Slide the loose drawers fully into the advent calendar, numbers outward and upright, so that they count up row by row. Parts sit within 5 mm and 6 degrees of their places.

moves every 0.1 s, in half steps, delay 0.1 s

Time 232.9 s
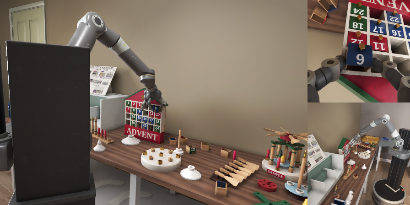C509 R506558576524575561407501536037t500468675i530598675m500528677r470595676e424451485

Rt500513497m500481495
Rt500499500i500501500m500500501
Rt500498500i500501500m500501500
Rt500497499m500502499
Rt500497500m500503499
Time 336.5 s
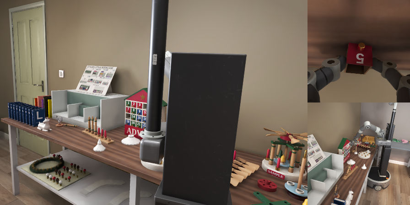C509 R600616570532582548417500556037t500468676i530598675m500528678r470596675e520484511

Ri500497502r500498501e545468496
Re545472496
Re542474495
Re542478495
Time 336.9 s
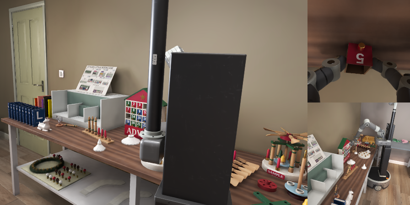C509 R600616570532582548417500556037t500468676i530596676m500528678r470595676e529478510

R500486500
R500466500
R494440499
R492420498
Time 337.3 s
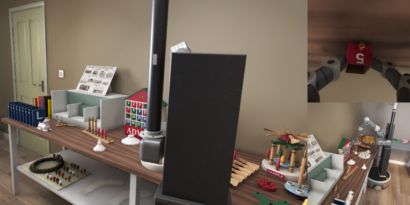C509 R600611570532582548417500556037t500468676i530595677m500528678r470595676e533469505

R486406497498498501500
R476400496497496502500
R469400496497496502500
R461402494497496502500
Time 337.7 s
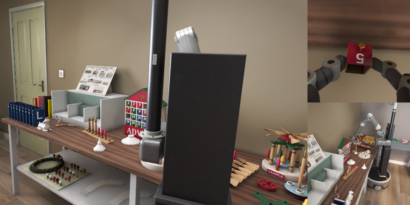C509 R596590569530582548416500554037t500468676i530595677m500528678r470595676e539451489

R451406493497494502500
R445410491497492502500
R438414491495492503500
R433418490493492504500
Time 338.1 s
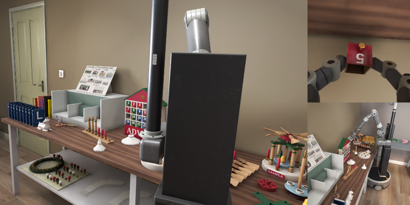C509 R585570567527584547413500549037t500468676i530595677m500528678r470595676e546438469

R427422488493490504500
R423428489495490503500
R417432488495492503500
R414438487495492503500
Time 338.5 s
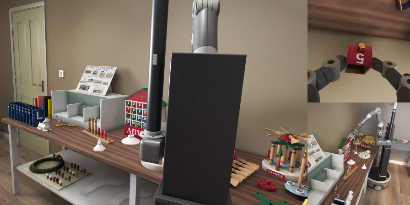C509 R569553565522586546410500543037t500468676i530595677m500528678r470595676e547432454

R410444487495490503500
R404452486497490502500
R399466485498492501500
R396482484500492500500
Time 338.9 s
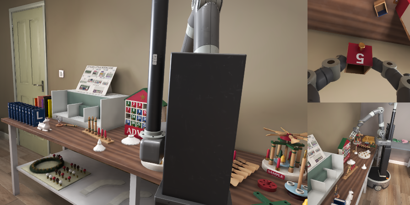C509 R549541561518587545407500537037t500468676i530595677m500528678r470595676e545430445

R394496488500492500500
R396506491502494499500
R395516497504498500500
R396524498504500500500
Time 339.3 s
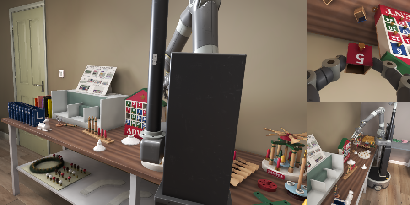C509 R523541559517586547406500533037t500468676i530595677m500528678r470595676e541431447

R399532504504500500500
R399538508506502499500e453518545
R402542513508502498500e442524550
R407542520508504498500
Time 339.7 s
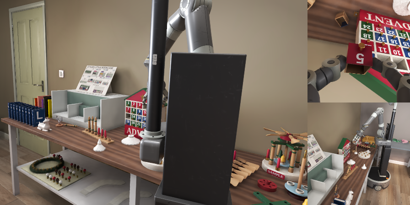C509 R503548560519585550406500534037t500468676i530595677m500528678r470595676e531434457

R425540530506504499500
R445534541506502499500
R474524549
R500514554503500501500
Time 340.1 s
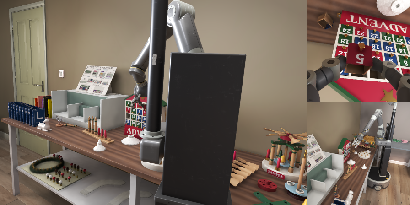C509 R488556567522582553407501537037t500468676i530595677m500528678r470595676e520442468

R517506551
R521500541
R515498524
R507498507
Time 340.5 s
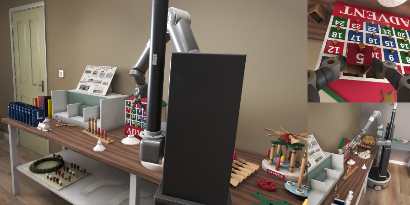C509 R491558578521582553407500537037t500468676i530595677m500528678r470595676e520444473

hold
hold
hold
R501500502502502499500
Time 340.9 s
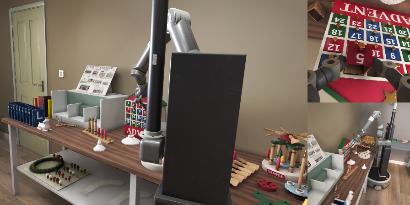C509 R491557578521582554407500537037t500468676i530595677m500528678r470595676e521444473

R503500505
R504500507
R507500507
R508500509
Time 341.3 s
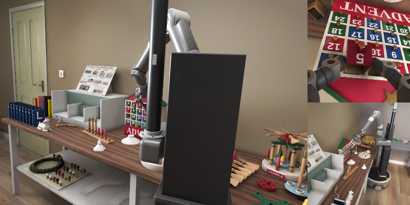C509 R492558579522581554407500538037t500468676i530595677m500528678r470595676e520444473

R506500510
R505500509
R505500509
R505498509
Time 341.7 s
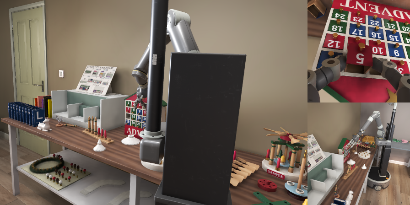C509 R494558581522581554407500538037t500468676i530595677m500528678r470595676e521445475

R506500510
R506500510
R507498507
R505498504
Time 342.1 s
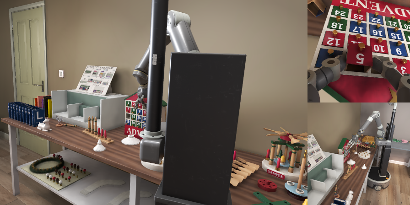C509 R495558583522581554407500538037t500468676i530595677m500528678r470595676e521446476

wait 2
Rt500516495m500476492
Rt500501500m500499500
Rt500498500m500501500
Rt500497500m500501500
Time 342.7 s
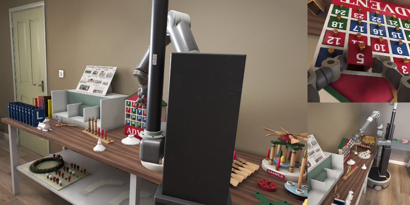C509 R495557583522581554407500538040t500468676i530595677m500531678r470595676e521446476

Rt500496500m500502500
Rt500493500i500508496m500506500r500509496
R501500502t500492500i500517491m500506499r500516492
Rt500493500i500517490r500517491
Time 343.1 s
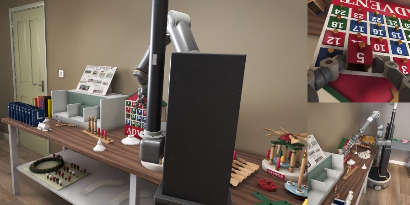C509 R495557583522581554407500538050t500463676i530603673m500536678r470603672e521446476

Rt500494500i500513491m500501500r500516489
Rt500495500i500506495r500514489
R498500492i500508494r500511491
R487500475i500515487
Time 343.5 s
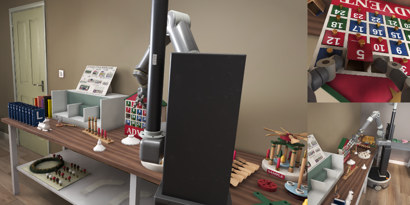C509 R495557583522581554407500538056t500458676i530612667m500537678r470621660e521445475

R474500462t500501500i500513489r500504497
R469500461t500503500
R468504475499498498500i500503497
R468506494499496498500i500503497
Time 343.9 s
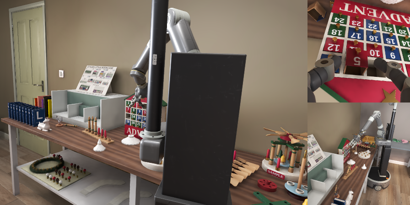C509 R489558576522581554407500538056t500458676i530621660m500537678r470625657e519444472

R470508509498494501500t500502500i500505496
R478506521i500505496
R494504529500496500500i500505496
R512500535
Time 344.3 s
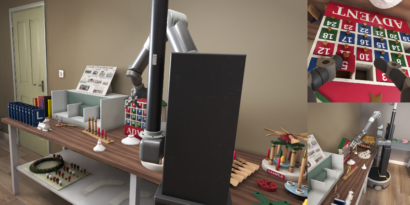C509 R484559580520581554406501534054t500460676i530624658m500537678r470625657e517447475

R521498534
R520496532
R517496527
R512498519
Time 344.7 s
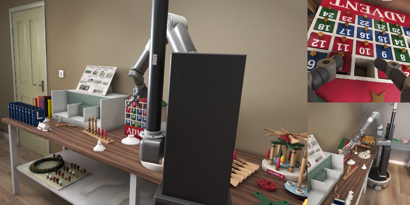C509 R487559586520581555406501534054t500460676i530625657m500537678r470625657e519448479

R507500507
hold
R505500504
Rt500499501
Rt500498501
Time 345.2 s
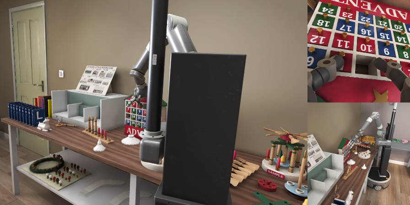C509 R488558587520582554406501534052t500462676i530625657m500537678r470625657e519449479

R499498494500500500500t500490501m500507500
R490496473498502501500t500488501
R491486447494506501500
R503470428490512504500t500497500
R524456424487520506500t500501500
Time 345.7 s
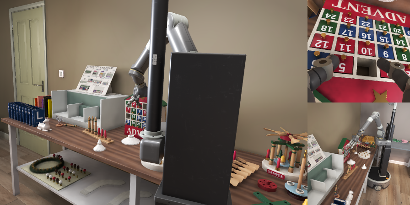C509 R487556579521583551407501537068t500452677i530625657m500543678r470625657e520445474

R545446428484526508500t500502499
R559440436482528509500
R569440441480530510500
R576444448480530513500
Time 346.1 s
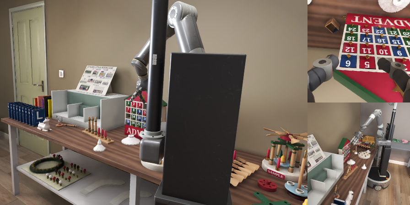C509 R499543562524590535417500556067t500454676i530625657m500544678r470625657e530437463

R581448460481530514500
R584458472481530514500
R589470485480532517500
R594484503480530517500
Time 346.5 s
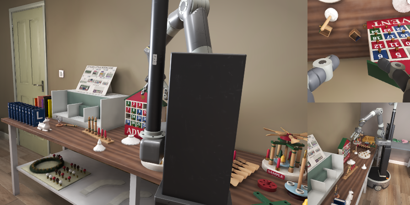C509 R515535556520596520429500571067t500454676i530625657m500544678r470625657e538433457

R600498521483530518500
R599514535484528519500
R596528545487526520500
R585542551488526522500
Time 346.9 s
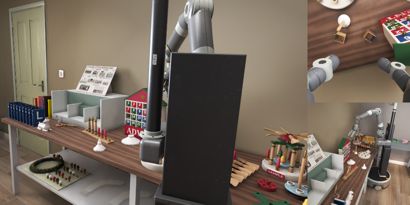C509 R538537562507600503448501585067t500454676i530625657m500544678r470625657e543437466

R571554550489526523500
R558566549489526523500
R542574545490526525500
R525584541492524526500
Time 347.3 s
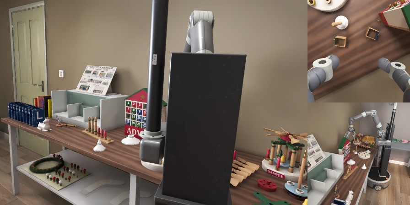C509 R550551573488599494466502594067t500454676i530625657m500544678r470625657e552447484

R512594539495522526500
R502600534495522526500
R494604529497520525500
R489604523499516522500
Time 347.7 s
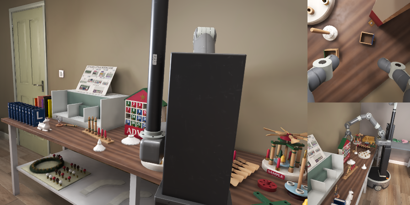C509 R551572580468594492481502598067t500454676i530625657m500544678r470625657e561461499

R483604518501514516500
R480598513500510512500
R475588506500506507500
R478572502502504503500
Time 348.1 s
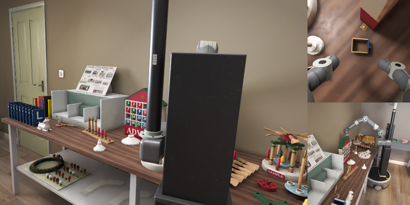C509 R548591583459591494488502599067t500454676i530625657m500544678r470625657e565474507

R483550499
R489528497
R494510499
R497502499
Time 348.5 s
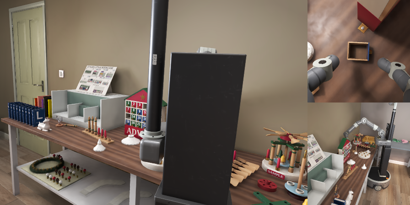C509 R545601583458591495490501599067t500454676i530625657m500544678r470625657e565477509

hold
hold
R493520500
R485542498m500499500
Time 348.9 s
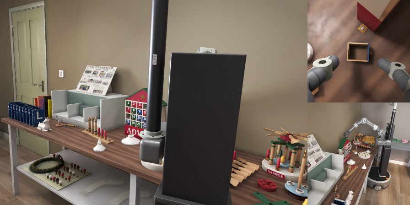C509 R544602583458591495490500599067t500454676i530625657m500544678r470625657e565478510

R482552497t500504500i500498502m500494499r500498502e489526516
R483550499t500503500i500499500m500497500r500499500
R485542498t500507500i500498502m500491499r500498502
R492532498t500501500i500501499m500501500r500501499
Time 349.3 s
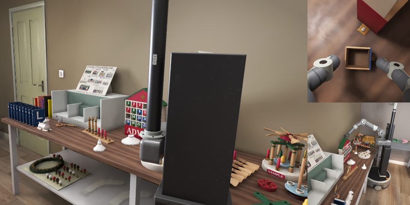C509 R540613583458591495489501599059t500457676i530623658m500539678r470623658e564484513

R494516499
hold
Ri500502498
Rt500504500i500502498m500496500
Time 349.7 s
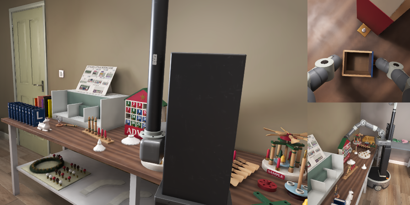C509 R540615583458591495490500599061t500457676i530622659m500541678r470624657e563485514

Rt500512500m500488500
hold
Rt500512500i500503497m500489500
Rt500504499i500502498m500491498r500499501
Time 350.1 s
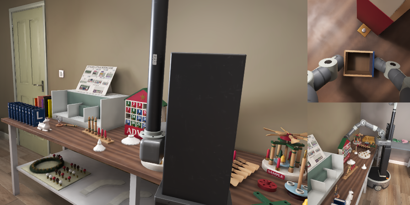C509 R540615583458591495490500599048t500464677i530621660m500535679r470624657e563485514

Rt500515495i500499500m500473491r500494505
Rt500526490i500496503m500457481r500493506
Rt500530489i500494505m500455480r500492506
Rt500531488i500495504m500454479r500492506
Rt500530489i500496503r500492506
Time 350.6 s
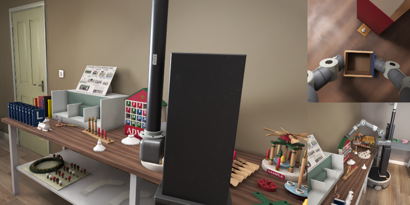C509 R540615583458591495490500599045t500465676i530613667m500533678r470617663e563485514

Ri500496502m500453479r500492505
Ri500497502r500492505
Ri500498501r500492505
R502496499i500495503r500492505
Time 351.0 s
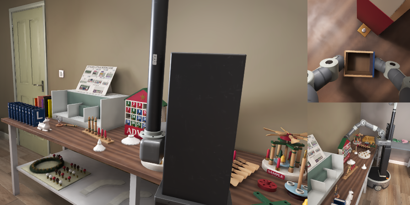C509 R540615583458591495490500599045t500465675i530609670m500533678r470607670e563485514

R502478499i500496503r500492505
R501456497i500496502r500494503
R503430489501496502500
R509412480500494504500i500501499r500498501
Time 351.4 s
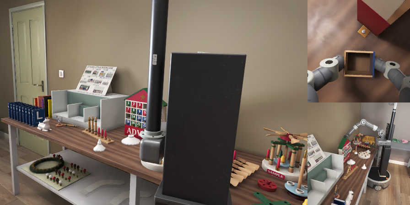C509 R540609582458591495489500599045t500465675i530604673m500533678r470598675e563479511

R515406467499490506500i500498501r500497501
R518408453497486507500i500496502
R522412440496482509500
R522420433496478509500
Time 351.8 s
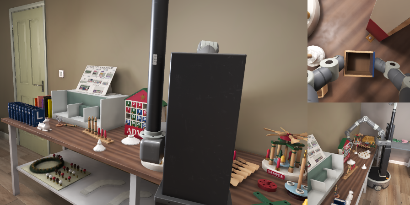C509 R543588574455589492481499598045t500465675i530601674m500533678r470595676e567465500

R512428424496474509500i500497501
R493438420495470508500
R465452420495464503500i500497501
R441468426497462499500i500497501
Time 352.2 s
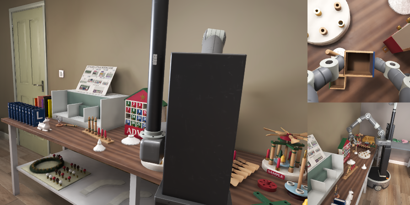C509 R544573557453586481462499592045t500465675i530597675m500533678r470594676e567454490

R418484435499462498500
R408496442500464496500
R401504450501464494500
R398510457504464495500
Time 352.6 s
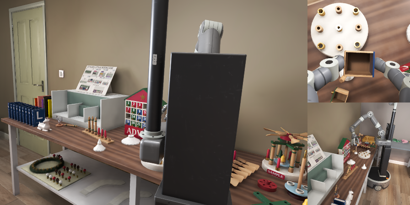C509 R526571543462587470438500578045t500465675i530595676m500533678r470594676e558449486

R401516462504462495500
R406520469503462498500
R410524476503464498500
R414526482503464498500e447520525
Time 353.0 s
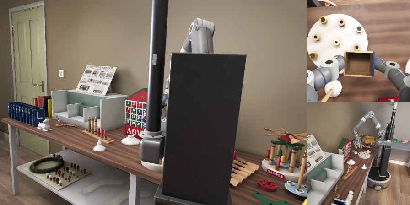C509 R505574535474589463418500557045t500465675i530595676m500533678r470594676e548451489

R420528488502462499500
R425532492502462499500
R428540497503464501500
R429548499503464501500
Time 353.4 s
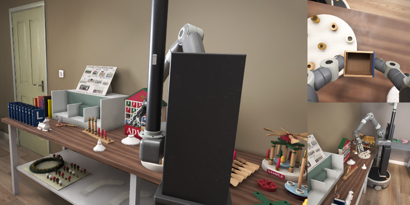C509 R488581532487590459405501532045t500465675i530595676m500533678r470594676e537458497

R433566499503466501500
R441580499501468502500
R455590499501476502500
R471590499503486501500
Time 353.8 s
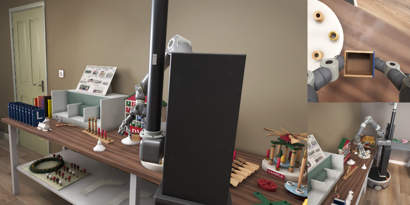C509 R473600532498590457400500505045t500465675i530595676m500533678r470594676e525473506

R486576499503492501500
R496560500
R500542500
R502526499
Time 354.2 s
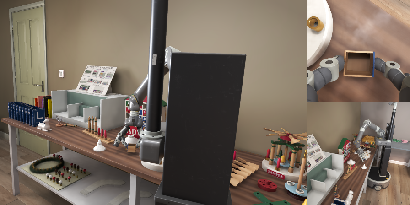C509 R471613532500590457400500501045t500465675i530595676m500533678r470594676e521483510

R500512500
hold
hold
hold
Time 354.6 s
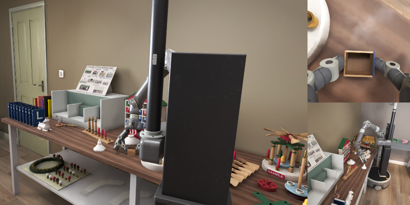C509 R471615532499591458400500502046t500465675i530595676m500534678r470594676e521483511

hold
Rt500523493m500463486
Rt500508498m500487497
Rt500499500m500501500
Rt500498500m500502500
Rt500497500m500502500
Rt500496500m500503500
Rt500491500i500514493m500507500r500515492
Rt500493500i500520489m500506500r500517491
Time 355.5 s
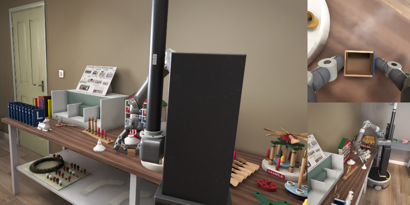C509 R471615532499591458400500502056t500460676i530598675m500539678r470598675e521483511

Ri500522486r500517490
Ri500515489r500516489
Ri500511492r500513490
Ri500507495r500509492
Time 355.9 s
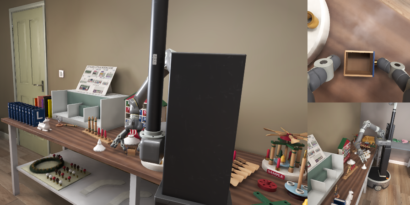C509 R471615532499591458400500502064t500455676i530619662m500543678r470618663e521483511

Rr500505496
Ri500501499
Ri500501499
R501496502t500501500m500499500
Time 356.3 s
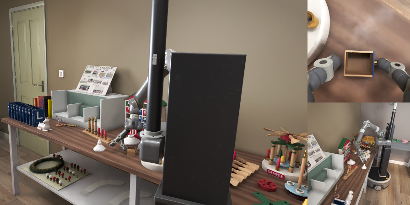C509 R471615532499591458400500502064t500455676i530623659m500543678r470625657e521483511

R501480506t500504500i500501499m500494499r500499501
R501458513503504501500t500500501i500502498m500499500r500500499
R502442515509512499500t500505500i500500499m500492499r500499501
R501436513515518498500t500499500i500503497m500501500r500501499
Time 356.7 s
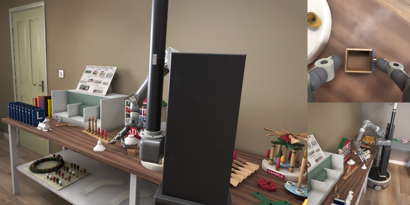C509 R471607535498592461400500506059t500457676i530621660m500539678r470622659e523477508

R501446506520522497500i500505496
R501462502521524496500t500499500i500503497m500504501
R499470498520526495500i500503497
R496474498522528494500
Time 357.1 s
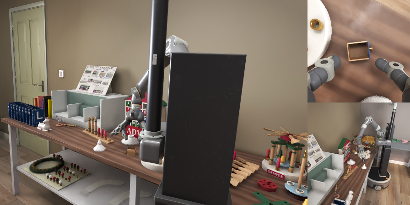C509 R472599536495596474402500521061t500457676i530623658m500541678r470623659e524464498

R495478496524528493500
R494480494521528492500
R490482495520528490500
R487484494520530490500
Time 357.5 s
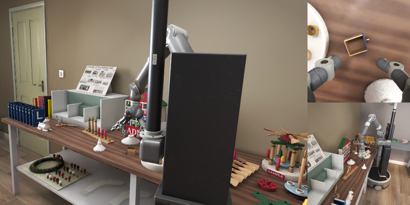C509 R470594535497600493411500545061t500457676i530624657m500541678r470623659e519455488

R484486493519530488500
R484490493518530487500
R482492494518530487500
R483494492517530485500
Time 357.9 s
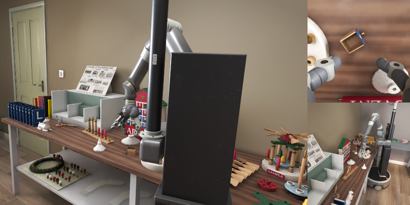C509 R467591534505600505422500563061t500457676i530624657m500541678r470623659e509452478

R483496492516530483500
R481498493516530483500
R481500493515530482500
R481502493513528480500
